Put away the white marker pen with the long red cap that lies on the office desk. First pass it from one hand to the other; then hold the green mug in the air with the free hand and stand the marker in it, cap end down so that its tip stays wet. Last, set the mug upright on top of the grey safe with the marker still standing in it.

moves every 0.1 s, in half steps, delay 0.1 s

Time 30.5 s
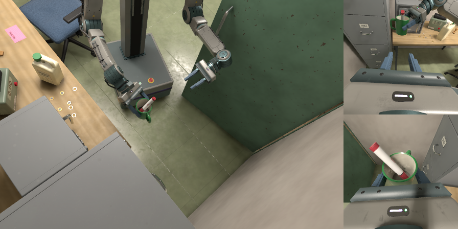C566 R508786368568553449440500420073e435778476 L561781406423538448444500583043e569777517

R386418426499518501500
R386420426499520501500
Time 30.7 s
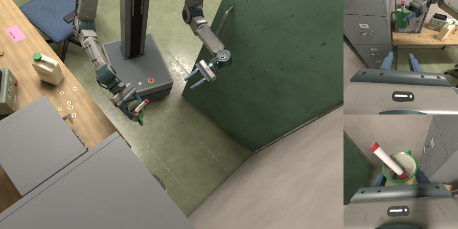C566 R500780362566552446436501423073e427775471 L561781406423538448444500583043e569777517

R386422426500520500500
R385422427500520500500
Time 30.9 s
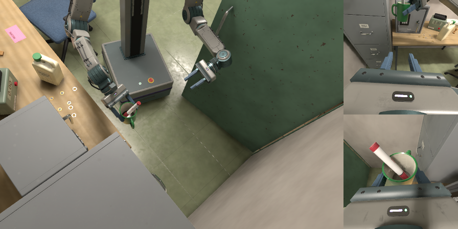C566 R491774356563553443433500426073e419771466 L561781406423538448444500583043e569777517

R384424426500522500500
R382426424499522501500
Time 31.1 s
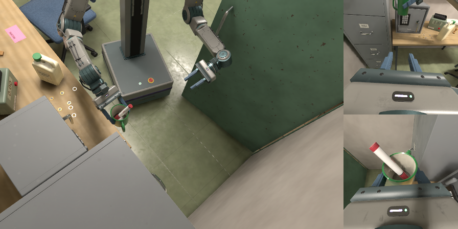C566 R482769350560553440429501430073e413766462 L561781406423538448444500583043e569777517

R379432424499522501500
R378438423497524500500
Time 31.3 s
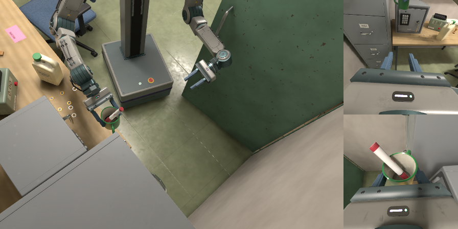C566 R473764344556553437425501434073e406761458 L560781406423538448444500583043e569777517

R376446425499524499500
R374456425499524499500
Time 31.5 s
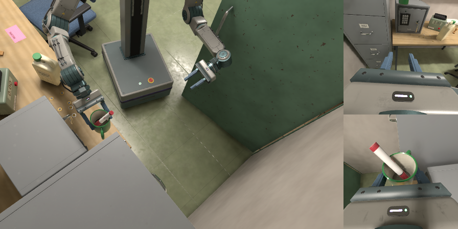C566 R464759338553553433421500438073e401756454 L560781406423538448444500583043e569777517

R375466426500524500500
R378478432499524501500
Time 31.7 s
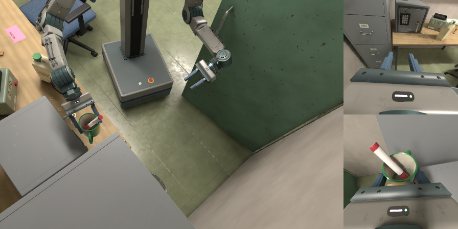C566 R455756331548552430418501443073e397751452 L560781406423538448444500583043e569777517

R385488436499524501500
R394500444499522501500
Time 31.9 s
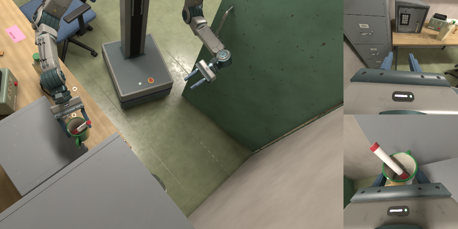C566 R445754326544553427414501449073e395748450 L560781406423538448444500583043e569777517

R406510452500520500500
R419520461500518500500
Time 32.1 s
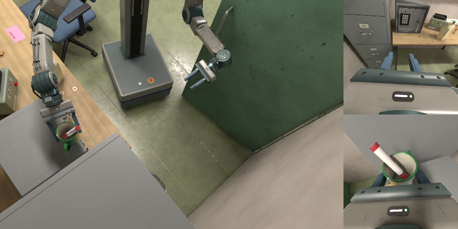C566 R436754321539553425411500454073e393745448 L560781406423538448444500583043e569777517

R435530470500514500500
R455534481497510500500
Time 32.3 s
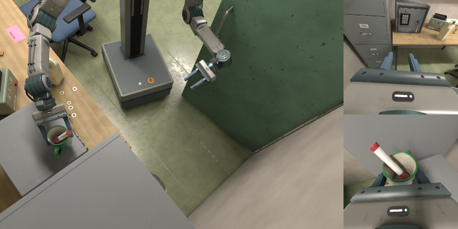C566 R430756317536553423409500458073e393744447 L561781406423538448444500583043e569777517

R473536491
R489532498
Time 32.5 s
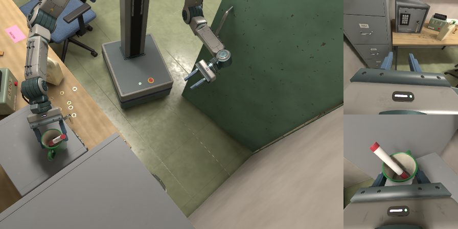C566 R425759315533553422408500461073e393744446 L560781406423538448444500583043e569777517

R496526502500502500500
hold
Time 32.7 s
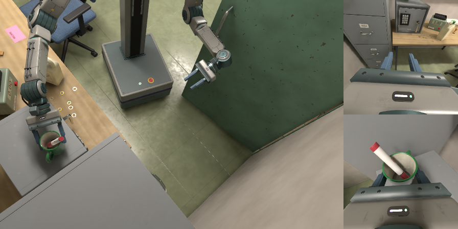C566 R424762314533552421407500462073e394744447 L560781406423538448444500583043e569777517

hold
hold
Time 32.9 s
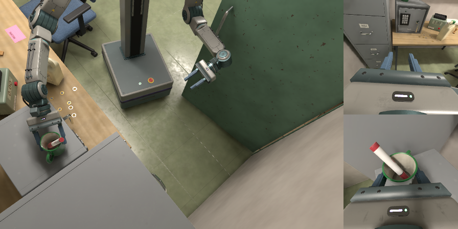C566 R424764314532552421407500462073e394745447 L561781406423538448444500583043e569777517

hold
hold
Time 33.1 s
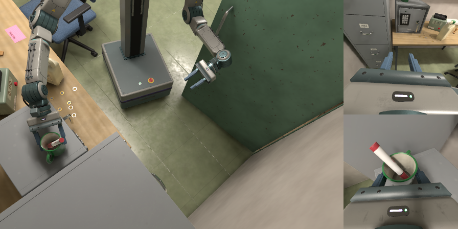C566 R423764314532553421407500462073e394745447 L561781406423538448444500583043e569777517

hold
hold
L502496504
R500492506
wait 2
R502494504
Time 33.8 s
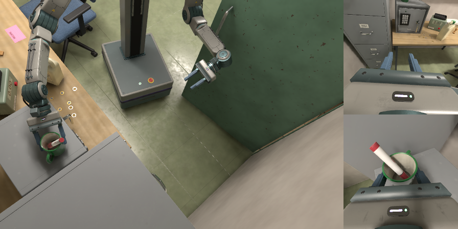C566 R423764314532553421407500462073e394745447 L561781406423538448444500583043e569777517

hold
L503498503
R502496504500500500522
hold
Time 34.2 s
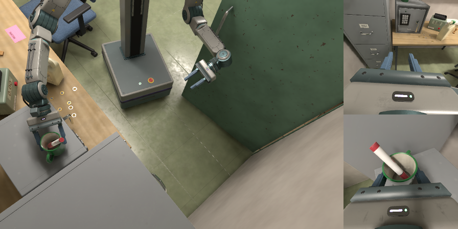C566 R423764314532553421407500462073e394745447 L561781406423538448444500583043e569777517

hold
hold
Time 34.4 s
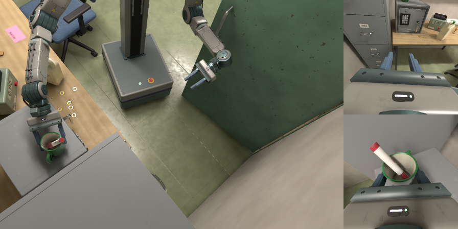C566 R423764314532553421407500462073e394745447 L561781406423538448444500583043e569777517

hold
hold
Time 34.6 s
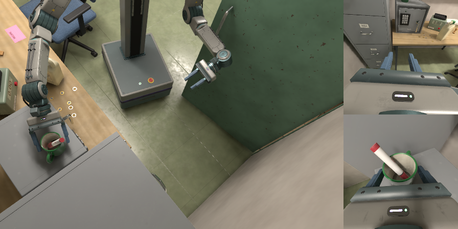C566 R424764314532553421407500462095e394745447 L561781406423538448444500583043e569777517

R499494504
R492486520
R482476540497500500500
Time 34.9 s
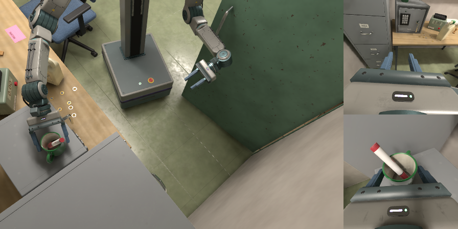C566 R423764314532553421407501462095e394745447 L561781406423538448444500583043e569777517

R472466566
R467460586
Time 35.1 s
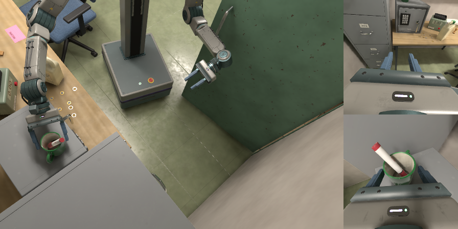C566 R422762317532552421407500463095e391744449 L561781406423538448444500583043e569777517

R463456596
R465458598
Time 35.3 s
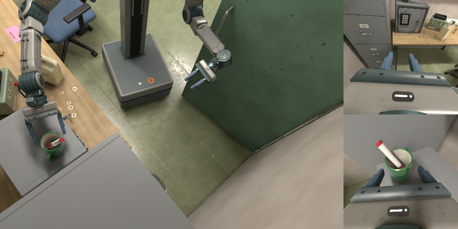C566 R419760323532552421407500463095e384741454 L561781406423538448444500583043e569777517

R471464588
R478470575501500499500
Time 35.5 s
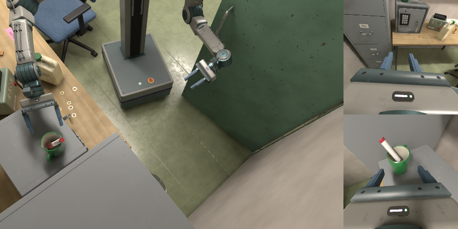C566 R416757331532552420407500463095e374734460 L561781406423538448444500583043e569777517

R485476557 L501498501
R491480543
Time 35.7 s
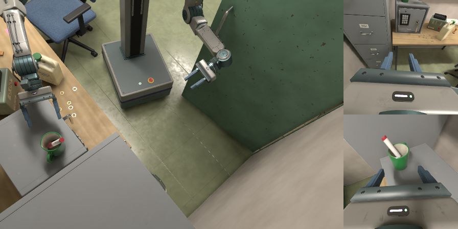C566 R414755336532552420407500463095e366725464 L561781406423538448444500583043e569777517

hold
hold
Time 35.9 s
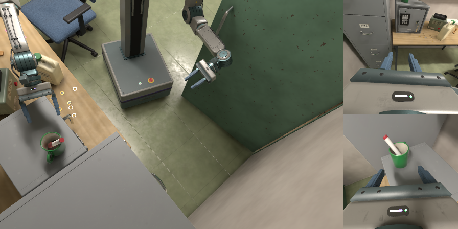C566 R413753339532552421407501463095e361717466 L561781406423538448444500583043e569777517

hold
hold
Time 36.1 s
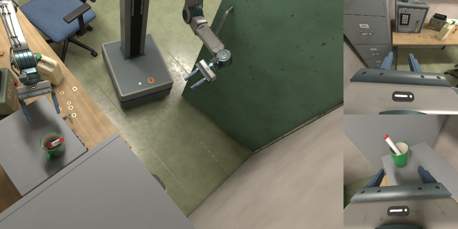C566 R413753340532552421407501463095e360713466 L561781406423538448444500583043e569777517

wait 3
R500496506
hold
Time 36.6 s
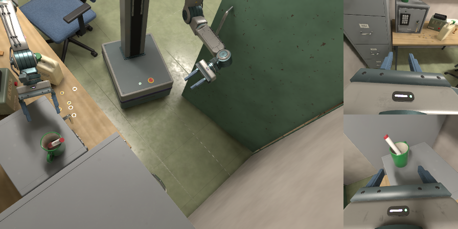C566 R413753340532552421407501463095e360713466 L561781406423538448444500583043e569777517

hold
hold
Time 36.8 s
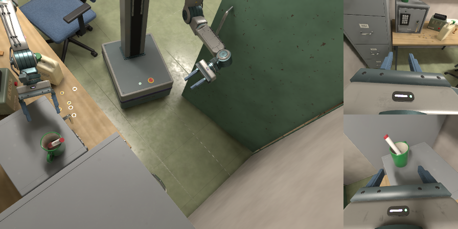C566 R413753340532552421407501463095e360712466 L561781406423538448444500583043e569777517

hold
hold
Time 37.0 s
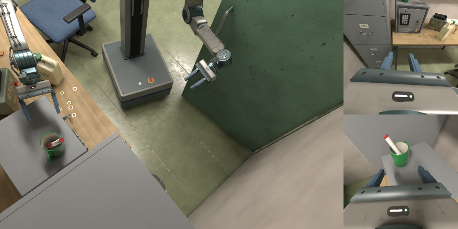C566 R413753340532552421407501463095e360712466 L561781406423538448444500583043e569777517

hold
hold
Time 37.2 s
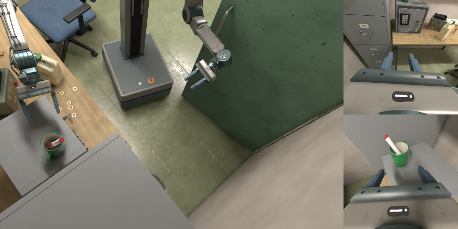C566 R413753340532552421407501463095e360712466 L561781406423538448444500583043e569777517

hold
hold
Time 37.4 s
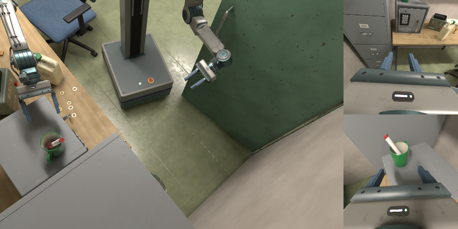C566 R413753340532552421407501463095e360712466 L561781406423538448444500583043e569777517

hold
hold
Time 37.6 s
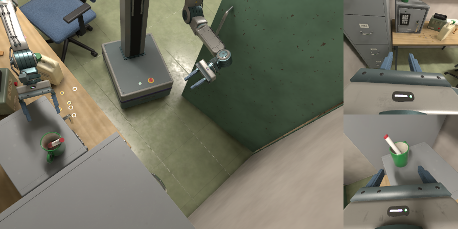C566 R413753340532552421407501463095e360712466 L561781406423538448444500583043e569777517

done
